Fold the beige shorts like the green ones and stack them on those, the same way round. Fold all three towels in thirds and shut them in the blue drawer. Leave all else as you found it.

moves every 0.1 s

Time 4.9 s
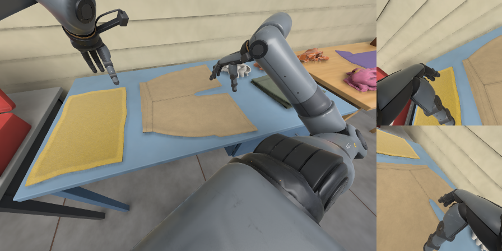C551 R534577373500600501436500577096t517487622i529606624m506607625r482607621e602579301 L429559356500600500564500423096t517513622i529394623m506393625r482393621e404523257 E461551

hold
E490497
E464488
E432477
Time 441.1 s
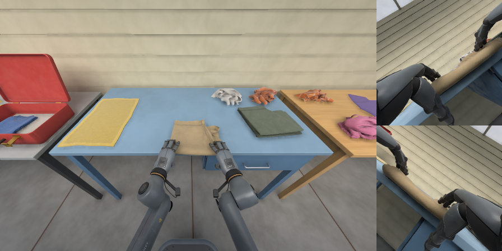C543 R530635343485571569484429569094t516491623i529602625m506603624r482603621e558623207 L480636343514571569486571431095t517509623i529398625m506398625r482398621e442625210 E500543

R500502500 L500503500
R500502499 L500503500
R500502499 L500502500
R500502500 L500502500
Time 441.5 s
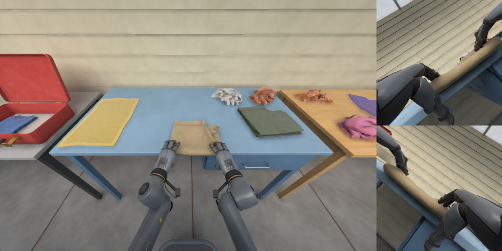C543 R530636343485571569484429569094t516491623i529602625m506603624r482603621e557623206 L480637343514571569486571431095t517509623i529398625m506398625r482398621e444625210 E500543

R500502500 L500502500
R500502500 L500502500
R500502500 L500502500
R501502500 L499503500
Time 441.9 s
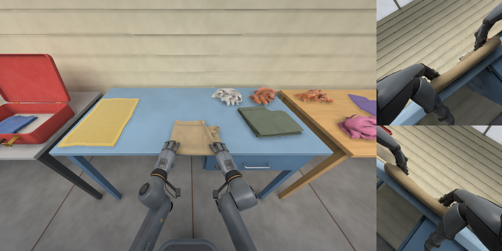C543 R530636343485571569484429569094t516491623i529602625m506603624r482603621e557623206 L480638343514571569486571431095t517509623i529398625m506398625r482398621e445625209 E500543

R500503500
R500503500 L500502501
R500502500 L501502501
hold
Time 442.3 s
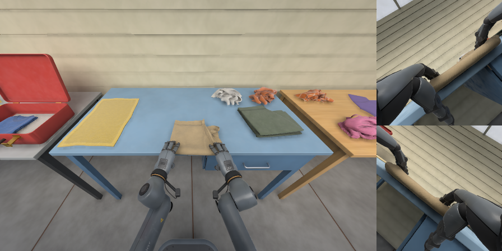C543 R531638343485571569484429569094t516491623i529602625m506603624r482603621e557623206 L480639343514571569486571431095t517509623i529398625m506397625r482398621e446625209 E500543

hold
hold
R500501500 L499502500
R500504500 L500504500
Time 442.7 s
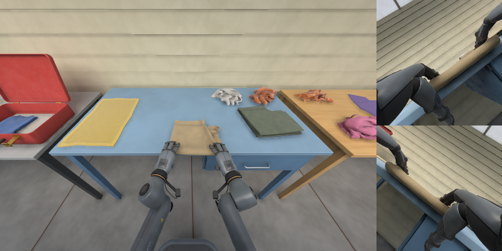C543 R531638343485571569484429569094t516491623i529602625m506603624r482603621e557623206 L480640343514571569486571431095t517509623i529398625m506397625r482398621e447625209 E500543

R500505500 L500505500
R500504500 L500504500i500501500
R500503500
R500503500 L500502500
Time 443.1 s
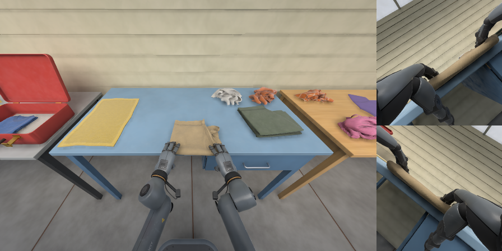C543 R530640343485571569484429569095t516491623i529602625m506603624r482603621e556623206 L480641343514571569486571431095t517509623i529397624m506397625r482398621e449624209 E500543

hold
R500502500 L500502500
R500502500m500499501 Li500503501m500501500
R500502501
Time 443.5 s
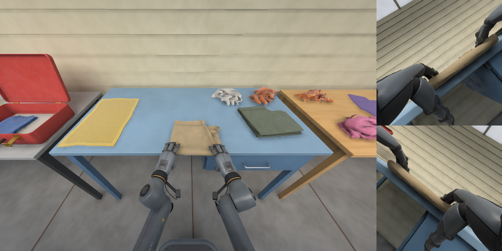C543 R530640343485571569484429569095t516491623i529603625m506604625r482603621e556623206 L480641343514571569486571431096t517509623i529396624m506397625r482398621e450624209 E500543

R500502500m500498501 L500502499
R500501498 L500502497i500504501
R500501496m500498500r500499499 L500502496
R500502496 L500501495
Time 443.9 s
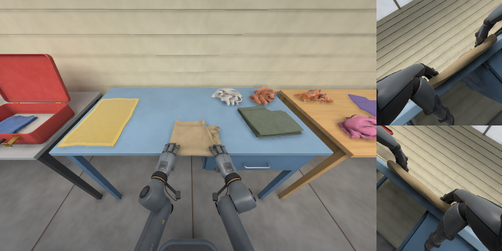C543 R531640342484570569484429569095t516491623i529603624m506604625r482603621e555622205 L480641342514571569486571431095t517509623i529398625m506397625r482398621e451623207 E500543

R500502496r500498500 L500501495
R500501496i500498501m500497500 L500501495
R500501496 L500501495i500503501
R500502496 L500501495m500502500
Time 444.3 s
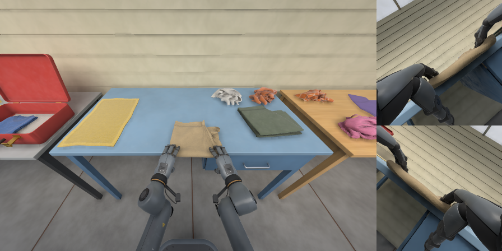C543 R531641340484570569484429569095t516491623i529602625m506603624r482603621e555622204 L480642340514571569486571431095t517509623i529398625m506397625r482398621e453622205 E500543

R500502496 L499501495
R500502496m500497500 L500501495
R500502496 L500502495
R500502496 L500502495
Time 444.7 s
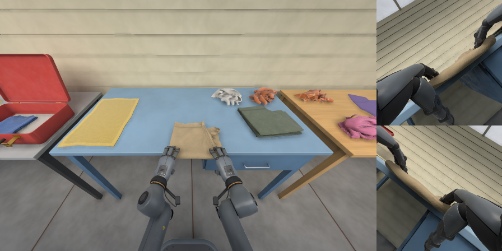C543 R531641339484570569484429569094t516491623i529602625m506603624r482603621e555621202 L480642338514571569486571431095t517509623i529398625m506398624r482398621e455621202 E500543

R500502496m500497501 L500501497
R500502498r500498501
Ri500498500
L500501500500500500500
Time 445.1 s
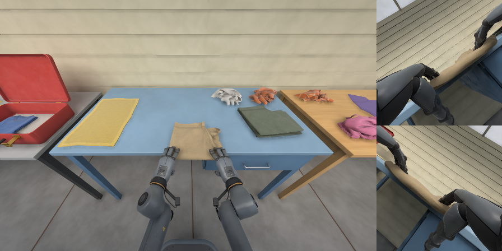C543 R531641338484570569484429568094t516491623i529601625m506603625r482602621e555620201 L480642337514570570486571431094t517509623i529398625m506398624r482398621e456620202 E500543

Ri500499500m500497500
R500500500500500500500i500500499m500497500 L500500500500500500500i500502501
Ri500501499r500499500
Ri500502498
Ri500503498
Ri501505497
Ri501506497m500499500
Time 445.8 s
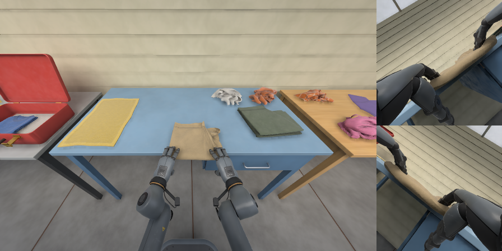C543 R530640338484570570485428568093t516492623i529601625m506602625r483602621e554620201 L480642337514570570485571431094t517509623i529399625m506398624r482398621e456620202 E500543

Rt500501500i501506497m500498500 Lt500498500m500502500
Rt500506500i500499499m500495500r500496500 Lt500493500i500504500m500506500r500504500
R500499501i500498500 L500499501
R500498502t500505500i500497500m500495500r500496500 L500498502t500494500m500506500r500504500
R500498501t500505500i500499499m500495500r500495500 L500498502t500494500i500504500m500506500r500504500
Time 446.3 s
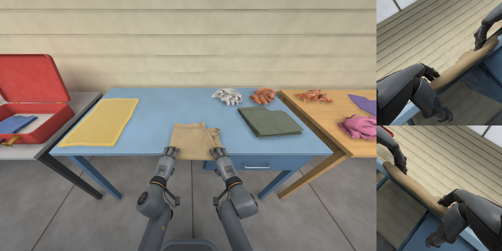C543 R530640338484570570484428568084t517498623i528598626m506598624r483598621e555621202 L480641337514570570486571431083t517502623i528401625m506403624r483402621e455620202 E500543

R500498501t500505500i500500499m500495500 L500498501t500493500i500505500m500505500r500504500
R500498501t500506500i500501498m500495500r500495500 L500498501t500493500m500506500r500504500
R500498501499499500500t500506500i500502498m500495500r500495500 L501498501500501500500t500493500i500505500m500505500r500504500
R500498501t500506500m500495500r500495500 L501497501t500494500i499505500m500505500r500504500e482504505
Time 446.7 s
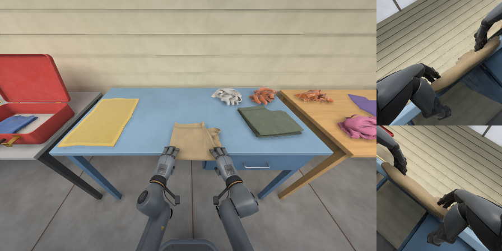C543 R530639339484570569484429568076t517503623i528596626m506594624r483594621e556621202 L480640338514570570486571431072t517495623i528405625m506407624r483406621e452621203 E500543

R500498502t500505500i500498499m500495500r500495500 L500497501t500495500i499505500m500505500r500504500e483504505
R500497502t500505500i500495500m500495500r500495500 L499498502t500495500i499506500m500505500r500504500e489503504
R500497501t500504500i499494500m500495500r500495500 L500497502t500496500i499506500m500505500r500504500e492502504
R500497501t500504500i499494500m500495500r500495500 L500497501499500500500t500496500i499506500m500505500r500504500e492502503
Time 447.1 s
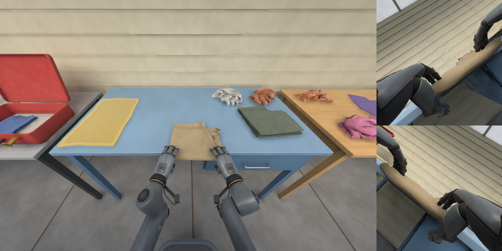C543 R530638339484571569484429569064t517510623i528593625m506589624r484588621e558621203 L480639339515570570485571431059t517488623i527411625m506413624r484411621e446623205 E500543

R500497501t500504500i499495500m500495500r500495500 L500497501t500497500i499506500m500505500r500504500e492502503
R500497501i499495500m500495500r500495500 L501498501t500497500i499506500m500505500r500504500e492502504
R500497501t500503500i499495500m500495500r500495500 L500498502500501500500t500497500i499506500m500505500r500505500e493501504
R500497501500499500500t500503500i499495500m500495500r500495500 L500498501t500497500i499505500m500505500r500505500e493501503
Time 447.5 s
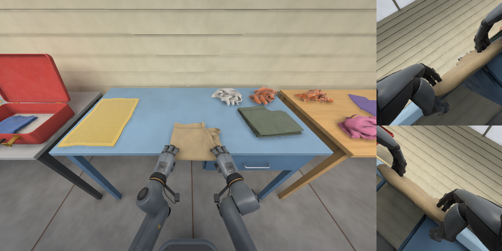C543 R530636340484571569484429569055t517514623i527586625m506584625r484582621e558622203 L480638339515571569485571431050t517484623i527417625m506418625r484416621e443623206 E500543

R500497501t500503500i499495500m500495500r500495500 L500497501t500497500i499505500m500505500r500505500e493501503
R500498501t500503500i500495500m500495500r500495500 L500497501t500497500i500505500m500505500r500505500e493501504
R500497501t500503500i500495500m500495500r500495500 L500497501i500505500m500505500r500505500
R500497501t500503500i500495500m500495500r500495500 L500497501t500497500i500505500m500505500r500505500
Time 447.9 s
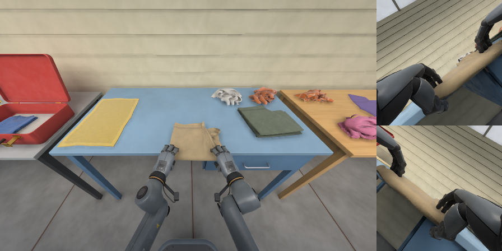C543 R530635340483571569483429569046t517517623i527580625m506578625r485577621e560622204 L480637340515571569485571431042t517481623i526421625m506424625r485423621e439624208 E500543

R500497502t500503500i500495500m500495500r500495500 L501497502t500497500i500505500m500505500r500506500
R500497502t500503500i500495500m500495500r500495500 L501497502t500497500i500505500m500505500r500506500
R500497501t500503500i500495500m500495500r500495500 L500498501t500497500i500505500m500505500r501506500
R500497501t500504500i500495500m500495500r500495500 L500498501t500497500i500505500m500505500r501506500e489501505
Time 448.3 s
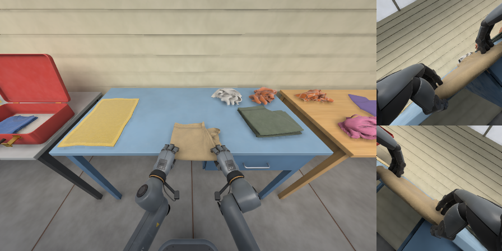C543 R530634341483571569483429569036t517520624i526574625m506572625r485571621e560622205 L480635340515571569485571431034t517479623i526427625m506429625r485430621e438624209 E500543

R500497501t500504500i500495500m500495500r500495500 L500497501500501500500t500496500i500505500m500506500r501506500e487501507
R500497501499499500500t500504500i500495500m500494500r500495500 L500497502i499505500m500506500r501506500
R500497501t500504500i500495500m500494500r500495500 L500497502t500496500i499506500m500506500r501506500
R500498501t500504500i500495500m500494500r500495500 L500497501t499495500i499506500m500506500r501506500
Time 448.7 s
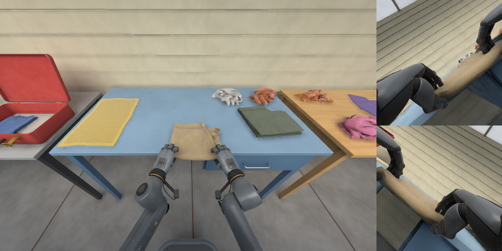C543 R530633341483571568482430569027t517524624i525568625m506566625r486565621e563622206 L480634341516571569484571431026t517476624i525432625m506435625r486437621e434625211 E500543

R500497501t500505500i500495500m500494500r500494500 L500497501i499506500m500507499r501506500
R500497502t500505500i500495500m500494499r501494500 L500497501t500495500i499507500m500507499r501506499
R500497502t500505500i500495500m500493499r501494500 L500497502t500494500i499507499m500507499r501506499
R500497501t500506500i499495500m500493499r501494500 L500498502t500494499i499508499m500506499r501506500
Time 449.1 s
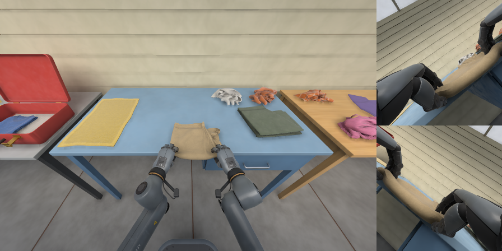C543 R530631342482571568482430569018t517527624i525563625m506561625r486558621e563623207 L480633342516571569484571431016t517472624i525438625m506442625r487444621e432625213 E500543

R500498501t500507500i499494500r501494499 L500499501t500493499i499508499m500506499
Rt500508499i499494499m500494499r501494499 Lt500493499m500506499r500505500
Rt500509499i499493499m500494499r501494500 Lt500498500i499507500m500506500r500505500
Rt500504499i499493499m500494499r500495500 Li499507499m500506499
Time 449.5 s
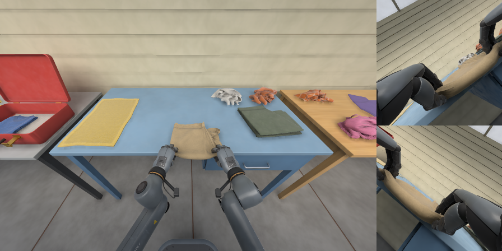C543 R530631342482571568482430569010t517530625i524557625m506556625r487552621e563623207 L480632342516571569484571431009t517470624i524443626m506446626r487450621e432625213 E500543

Rm500493499r500495500 Li499509498m500507499
Ri499494500m500499499 Lt500488497m500504497
Ri499494499 Lt502476493i499513495m500506496r500501499
Ri499493499m500500499 Lt503466488i499518492m500509495
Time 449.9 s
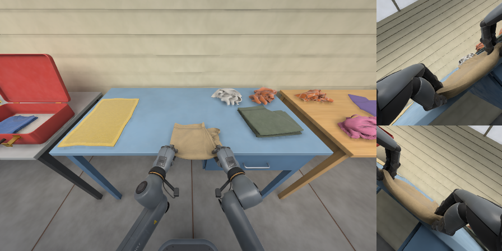C543 R530631342482571568482430569010t517528625i524554626m506555625r487549622e563623207 L480632342516571569484571431006t517470624i524447626m506448625r487452621e432625213 E500543

Rt501517495i499491496m500493497 L500500501499500500500t504467487i498519491m500510495
Rt502529490i499488494m500490496
Rt503535486i499483491m500489495 Li498520491m500511494
Ri499483492r500499499
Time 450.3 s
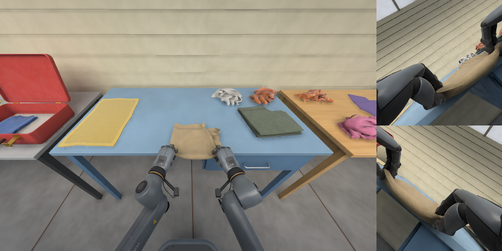C543 R530631342482571568482430569005t517532624i524553625m506554625r487549622e563623207 L481632342516571569484570431004t517468624i524446626m506448625r487452621e431625214 E500543

Lt504469487
hold
R500497502499500500500 L500498502
R500492505498500499500 L500492504498500500500
R500486508497500499500 L500485507496500501500
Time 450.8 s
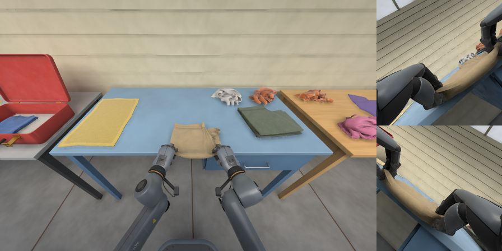C543 R530629343483572567482431570005t517532624i524553625m506554625r487549621e565623209 L480630343516572568484570430004t517467624i524447626m506448625r487452621e428625216 E500543

R499479512495500499500 L500479510495500502500
R499475514494500499500 L501474512495500502500
R500475515494500498500 L501474513494501501500
R500476515494500498500 L501474514494501501500
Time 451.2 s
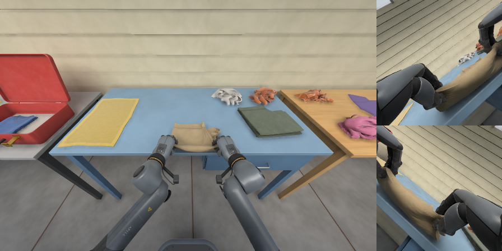C543 R530620348484578561481437575004t517532624i524553625m506554625r487548621e572626221 L480621347515577562483564425004t517468624i524447625m506448625r487452621e418625231 E500543

R499475516495500498500 L501475515494500502500t504468487
R499476517495500499500m500489495 L501476516494500502500
R500476517494500499500 L501477517494500502500
R500477518494500498500 L500476518495500502500m500512495
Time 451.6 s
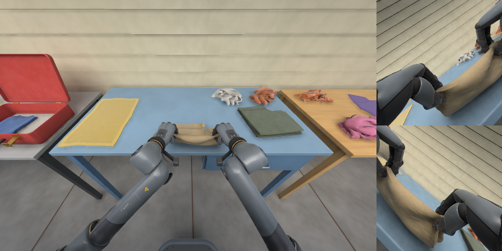C543 R530610355486583554480444580004t517532624i524553625m506554625r487548621e576627239 L481611354513583554481556419004t517467624i524447625m506448625r487452621e416624248 E500543

R499477518494500498500 L500476518495500501500
R499477518494500499500 L500477518494500501500i498520491m500512494
R500477518495500499500 L500478518494500502500
R500478519495499498500 L500478518495500502500m500512494
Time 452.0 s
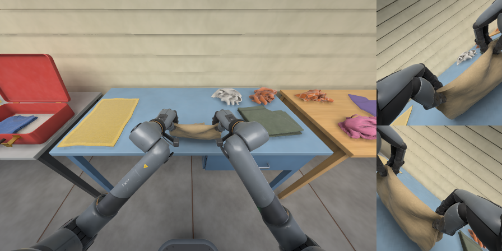C543 R530600362488587547479451585004t517532624i524553625m506553625r487548621e576624257 L481601362512588547480548415003t517468624i524447625m506448626r487452621e418620264 E500543

R500478519495500498500 L500477518495500501500
R500481516495500499500 L500481516496500501500
R500485512497500499500 L500485512497500501500
R500491507498500499500 L500491507
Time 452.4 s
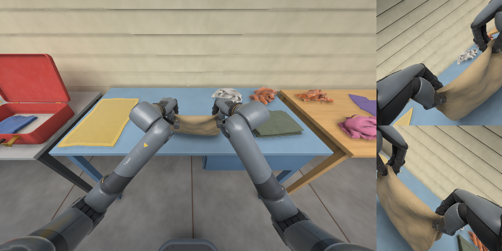C543 R529592369489591541477458588004t517532624i524552625m506553625r487548621e575619271 L481594369510591541479542412003t517468624i524448625m506448626r487452621e421615276 E500543

L500495502
R500498500
hold
hold
